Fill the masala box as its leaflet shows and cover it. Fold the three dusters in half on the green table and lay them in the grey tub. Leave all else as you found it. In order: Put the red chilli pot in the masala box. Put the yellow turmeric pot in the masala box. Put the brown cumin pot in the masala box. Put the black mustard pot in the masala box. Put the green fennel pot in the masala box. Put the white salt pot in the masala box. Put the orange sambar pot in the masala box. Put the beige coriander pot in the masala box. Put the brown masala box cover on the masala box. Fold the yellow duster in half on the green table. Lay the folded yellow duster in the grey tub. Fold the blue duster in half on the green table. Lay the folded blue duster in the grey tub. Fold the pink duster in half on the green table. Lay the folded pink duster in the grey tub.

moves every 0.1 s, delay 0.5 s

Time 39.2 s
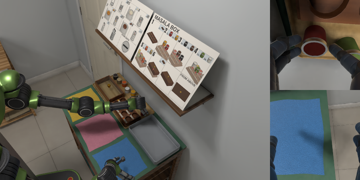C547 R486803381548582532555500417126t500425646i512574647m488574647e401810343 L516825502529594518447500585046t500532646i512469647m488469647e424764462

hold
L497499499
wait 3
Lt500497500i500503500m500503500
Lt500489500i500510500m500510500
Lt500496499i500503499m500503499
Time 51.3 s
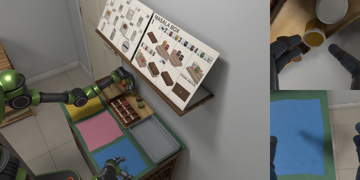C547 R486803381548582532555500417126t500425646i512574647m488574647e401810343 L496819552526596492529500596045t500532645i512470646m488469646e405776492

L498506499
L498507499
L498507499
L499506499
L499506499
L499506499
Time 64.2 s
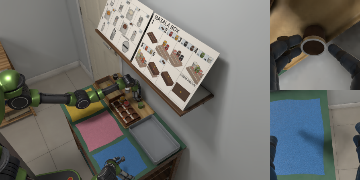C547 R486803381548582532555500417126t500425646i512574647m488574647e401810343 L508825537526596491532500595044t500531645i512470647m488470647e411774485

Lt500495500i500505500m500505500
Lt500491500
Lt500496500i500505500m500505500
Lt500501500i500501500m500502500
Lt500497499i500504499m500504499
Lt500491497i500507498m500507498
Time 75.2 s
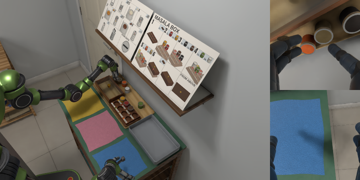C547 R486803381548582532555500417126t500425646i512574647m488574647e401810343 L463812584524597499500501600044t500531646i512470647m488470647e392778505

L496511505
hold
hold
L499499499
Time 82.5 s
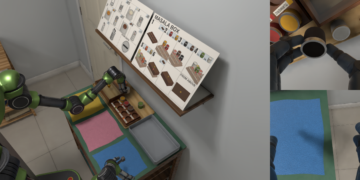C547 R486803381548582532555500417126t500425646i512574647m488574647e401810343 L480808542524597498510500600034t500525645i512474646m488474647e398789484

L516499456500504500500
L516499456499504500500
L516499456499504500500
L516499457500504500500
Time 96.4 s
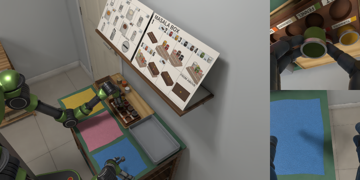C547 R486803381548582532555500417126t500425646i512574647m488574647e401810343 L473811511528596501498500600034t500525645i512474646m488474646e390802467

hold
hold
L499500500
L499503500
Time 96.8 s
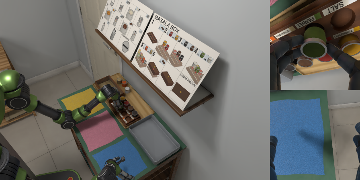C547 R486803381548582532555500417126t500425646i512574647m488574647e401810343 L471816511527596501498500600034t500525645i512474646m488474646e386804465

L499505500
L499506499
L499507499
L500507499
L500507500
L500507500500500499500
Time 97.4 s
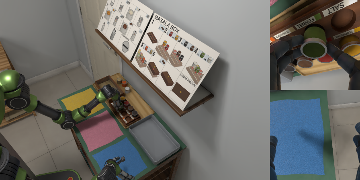C547 R486803381548582532555500417126t500425646i512574647m488574647e401810343 L471817511527596501498500600034t500525645i512474646m488474646e385804465

L499507500
L499507500
L499506499
L499505499
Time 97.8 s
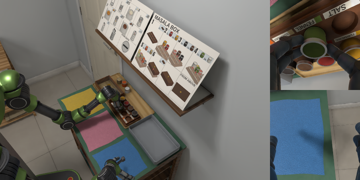C547 R486803381548582532555500417126t500425646i512574647m488574647e401810343 L471819511527596501498500600034t500525645i512474646m488474646e385805465

L499504499
hold
L499499500
hold
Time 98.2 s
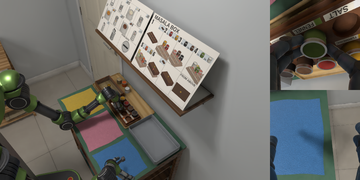C547 R486803381548582532555500417126t500425646i512574647m488574647e401810343 L472822511528596501498500600034t500525645i512474646m488474646e384806465

hold
hold
hold
hold
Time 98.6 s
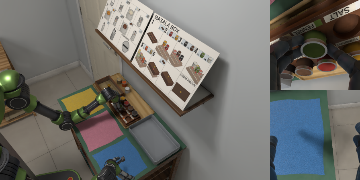C547 R486803381548582532555500417126t500425646i512574647m488574647e401810343 L472823511528596501498500600034t500526645i512474646m488475646e383806464

Lt500490498i500510498m500509498
Lt500495499i500504499m500504499
Lt500501500i500499500m500499500
Lt500501500i500498500m500498500
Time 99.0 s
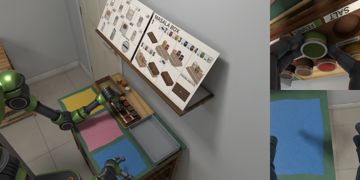C547 R486803381548582532555500417126t500425646i512574647m488574647e401810343 L472823511528596501498500600034t500526645i512474646m488475646e383806465

Lt500503500i500497500m500497500
Li500497500m500497500
Lt500502500
Lt500502500
Lt500502500m500499500
Lt500502500m500499500
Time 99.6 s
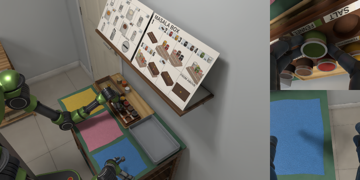C547 R486803381548582532555500417126t500425646i512574647m488574647e401810343 L472823511528596501498500600039t500528645i512472646m488472646e383806465

hold
L499497499
L499494499
L499490499
L499485500
L499480500
L499476500
L499479500
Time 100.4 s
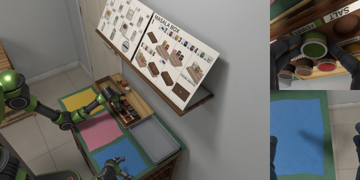C547 R486803381548582532555500417126t500425646i512574647m488574647e401810343 L472823511528596501498500600045t500532645i512470646m488470646e383806465

L499486499
hold
hold
hold
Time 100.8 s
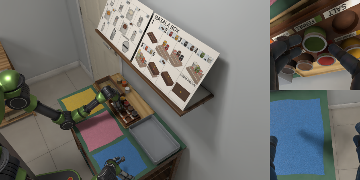C547 R486803381548582532555500417126t500425646i512574647m488574647e401810343 L472818511528596501498500600045t500532645i512470646m488470646e384805465

hold
L501499508500498500500
L504498517500496500500
L507498531500494500500
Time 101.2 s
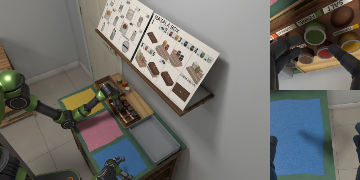C547 R486803381548582532555500417126t500425646i512574647m488574647e401810343 L472814511528596501498500600045t500532645i512470646m488470646e386804466

L509498540500493500500
L511498548500492500500
L511497550500491500500
L511497551500491500500
L511497551501491500500
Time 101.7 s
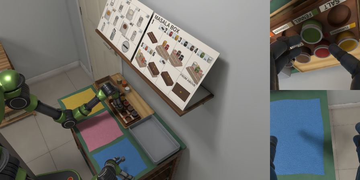C547 R486803381548582532555500417126t500425646i512574647m488574647e401810343 L472814513528596501496500600045t500532645i512470646m488470646e387803467

L511497551501491500500
L512497551501491499500
L512497551500490499500
L511499550500491499500
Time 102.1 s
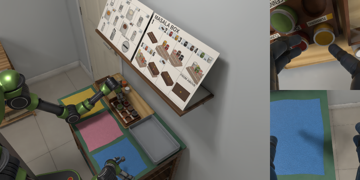C547 R486803381548582532555500417126t500425646i512574647m488574647e401810343 L476813528527596503487500599045t500532645i512470646m488470646e392798473

L509506543501493500500
L507513533501495500500
L504516522
L502515513
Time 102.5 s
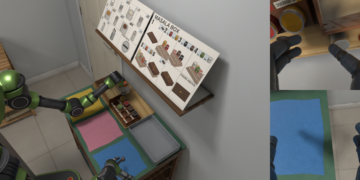C547 R486803381548582532555500417126t500425646i512574647m488574647e401810343 L480813544527596506478500597045t500532645i512470646m488470646e398790481

L501510506
L500505502
hold
hold
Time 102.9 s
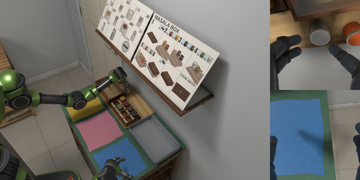C547 R486803381548582532555500417126t500425646i512574647m488574647e401810343 L483815558526596508470500595045t500532645i512470646m488470646e403781489

hold
hold
hold
hold
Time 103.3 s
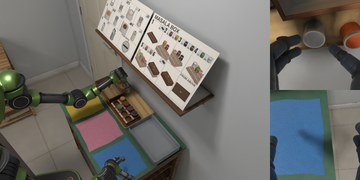C547 R486803381548582532555500417126t500425646i512574647m488574647e401810343 L483819560526596509469500595045t500532645i512470646m488470646e403779491

hold
L499500498
L499502498
L500505498
L500506499
L500506499
L499506499500501500500
L499506499
L499507499
L499507499
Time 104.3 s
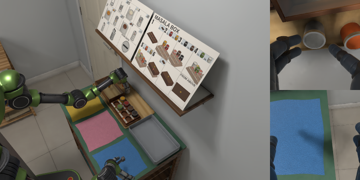C547 R486803381548582532555500417126t500425646i512574647m488574647e401810343 L483820560526596509469500595045t500532645i512470646m488470646e403779490

L499507499
L499507499
hold
hold
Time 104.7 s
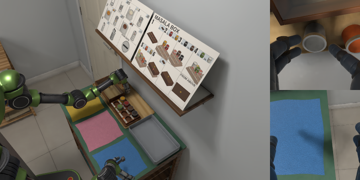C547 R486803381548582532555500417126t500425646i512574647m488574647e401810343 L484822560526596508470500595045t500532645i512470646m488470646e403780490

hold
hold
Lt500493500i500507500m500507500
Lt500499500i500501500m500501500
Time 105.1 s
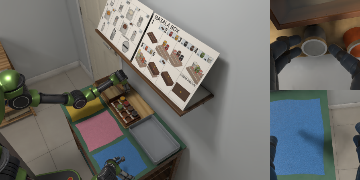C547 R486803381548582532555500417126t500425646i512574647m488574647e401810343 L484825560526596508470500595045t500532645i512470646m488470646e403780490

Lt500495499i500504500m500504500
Lt500501500i500504500m500504500
hold
Lt500500501i500499500m500499500
Lt500493499i500501500m500502500
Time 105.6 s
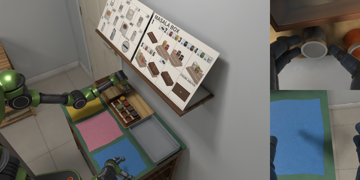C547 R486803381548582532555500417126t500425646i512574647m488574647e401810343 L484826560526596508470500595043t500531645i512471646m488471646e403780490

Lt500488497i500505499m500505499
Lt500487496i500509497m500510497
Li500510497
Lt500489497i500512497m500512497
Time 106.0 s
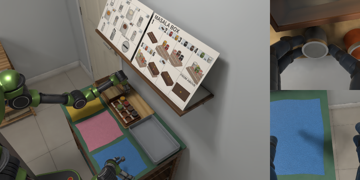C547 R486803381548582532555500417126t500425646i512574647m488574647e401810343 L484826560526596508470500595038t500530645i512475646m488475646e403780490

hold
hold
Li500510498
hold
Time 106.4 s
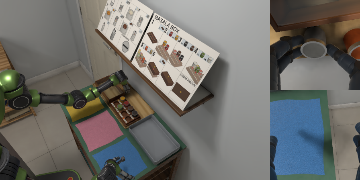C547 R486803381548582532555500417126t500425646i512574647m488574647e401810343 L484826560526596508470500595034t500526645i512474646m488474646e403780490

hold
L500494499
L500488499
L499480499
L499473499
L498465498
L497459496500501500500
L493462489499505500500
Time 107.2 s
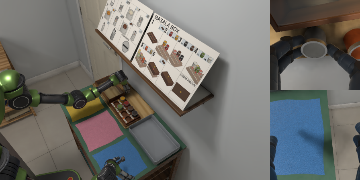C547 R486803381548582532555500417126t500425646i512574647m488574647e401810343 L484825560526596508470500595034t500526645i512475646m488475646e403780490

L488469480499511500500
L483481471500516500500
L479490464500519500500
L477496460500521500500
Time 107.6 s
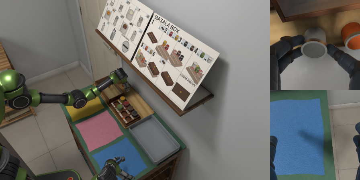C547 R486803381548582532555500417126t500425646i512574647m488574647e401810343 L484818560526596508470500595034t500526645i512475646m488475646e403779491

L476498458500522500500
L476498458500522500500
L475499458500522500500
L475499458500522500500
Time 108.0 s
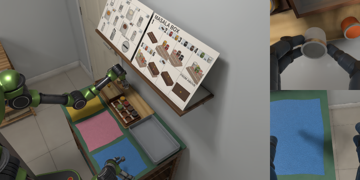C547 R486803381548582532555500417126t500425646i512574647m488574647e401810343 L481808555527596506479500598034t500526645i512475646m488475646e401782489

L476500459499523500500
L478503461499522500500
L480507466499520500500
L485515475500514500500
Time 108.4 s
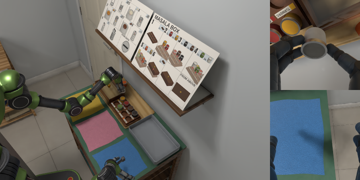C547 R486803381548582532555500417126t500425646i512574647m488574647e401810343 L474807543528596500501500600034t500526645i512475646m488475646e394793483

L490521484
L495522491
L498519496
L499513498
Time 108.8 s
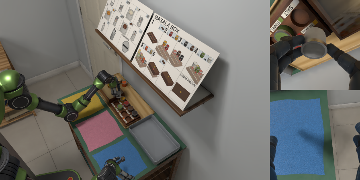C547 R486803381548582532555500417126t500425646i512574647m488574647e401810343 L467808530527596493525500597034t500526645i512475646m488475646e386800477

hold
hold
hold
hold
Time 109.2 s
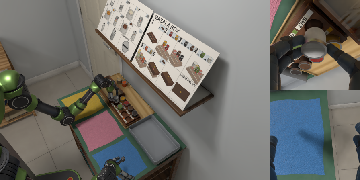C547 R486803381548582532555500417126t500425646i512574647m488574647e401810343 L464813523526596490537500593034t500526645i512475646m488475646e380805473

hold
L499501500
L499503500
L499506500
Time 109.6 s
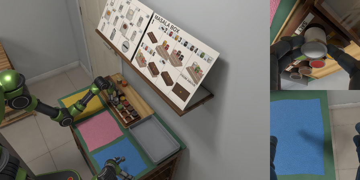C547 R486803381548582532555500417126t500425646i512574647m488574647e401810343 L464817523526596490537500593034t500526645i512475646m488475646e379806472

L499507499
L499507499
L499507499
L499507500
L499507500
L499507500
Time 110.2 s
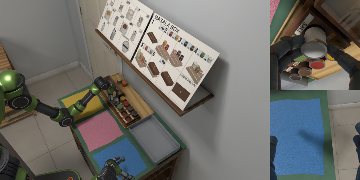C547 R486803381548582532555500417126t500425646i512574647m488574647e401810343 L463818523526596490537500593034t500526645i512475646m488475646e379806472

L500506499
L499506499
L499505499
hold
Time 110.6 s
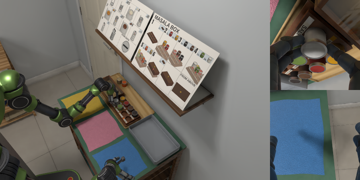C547 R486803381548582532555500417126t500425646i512574647m488574647e401810343 L463820523526596490537500593034t500526645i512475646m488475646e378807471

L499499500
hold
hold
hold
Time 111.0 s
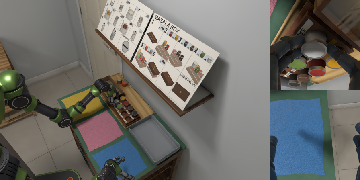C547 R486803381548582532555500417126t500425646i512574647m488574647e401810343 L464823523526596490537500593034t500526645i512475646m488475646e377807471

hold
hold
Lm500510497
Lt500495499i500505499m500505499
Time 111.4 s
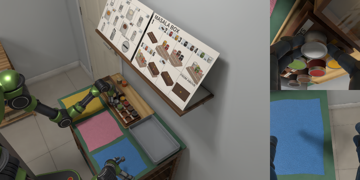C547 R486803381548582532555500417126t500425646i512574647m488574647e401810343 L464823523526596490537500593034t500526645i512475646m488475646e377807471

Lt500501500i500499500m500499500
Lt500502500i500498500m500498500
Lt500502500i500497500m500497500
Lt500502500i500497500m500497500
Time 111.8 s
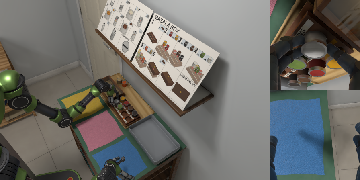C547 R486803381548582532555500417126t500425646i512574647m488574647e401810343 L464823523526596490537500593034t500526645i512475646m488475646e377807471

L499499499m500498500
Li500498500
Lt500501500m500499500
Li500499500
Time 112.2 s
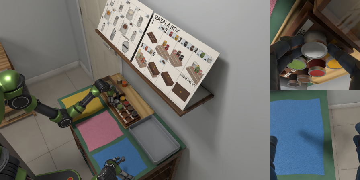C547 R486803381548582532555500417126t500425646i512574647m488574647e401810343 L464823523526596490537500593038t500528645i512474646m488473646e377807471

hold
L499497499
L499495499t500501500
L499490500
L499486500
L499480500
L500476500
L500478499
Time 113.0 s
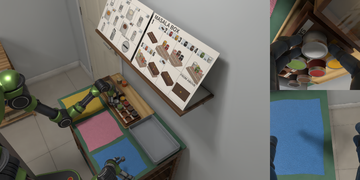C547 R486803381548582532555500417126t500425646i512574647m488574647e401810343 L463823523526596490537500593043t500530645i512470647m488470646e377807471

L500485499
hold
hold
hold
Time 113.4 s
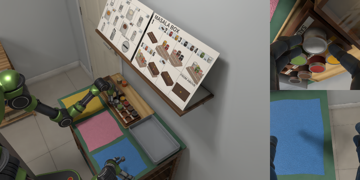C547 R486803381548582532555500417126t500425646i512574647m488574647e401810343 L463819523526596490537500593044t500531645i512470647m488470646e378807472

hold
L501499507500499500500t500501500i500499500m500499500
L503498516500498500500
L506498529500496501500
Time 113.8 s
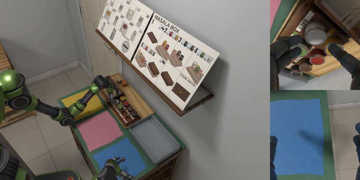C547 R486803381548582532555500417126t500425646i512574647m488574647e401810343 L464814523526596490537500593044t500531645i512470647m488470646e380805473

L508498539500495501500
L510498547500493501500
L511497549500493500500
L511497550500493500500
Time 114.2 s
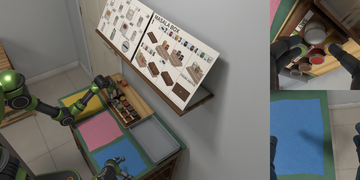C547 R486803381548582532555500417126t500425646i512574647m488574647e401810343 L464814524526596490536500593044t500532645i512470647m488470646e380805473

L511497550501493500500
L511497550501492500500
L512497550501492500500
L511496550501492500500
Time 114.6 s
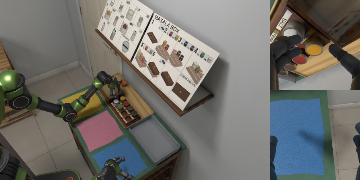C547 R486803381548582532555500417126t500425646i512574647m488574647e401810343 L467814536525596491531501595045t500532645i512470647m488470646e384801479

L511497549501493500500
L511498549501493500500
L511501547501493500500
L509507540501494500500
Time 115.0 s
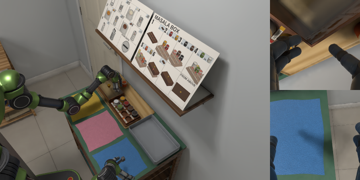C547 R486803381548582532555500417126t500425646i512574647m488574647e401810343 L470813552525596493524501597045t500532645i512470647m488469646e389794487

L506514531
L504517520
L502516512
L501510506
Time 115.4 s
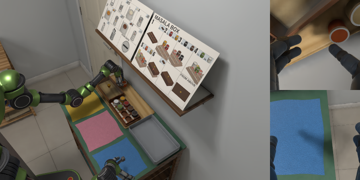C547 R486803381548582532555500417126t500425646i512574647m488574647e401810343 L474813568525597495516501599045t500532645i512470647m488469646e394784496

hold
hold
L499499499
hold
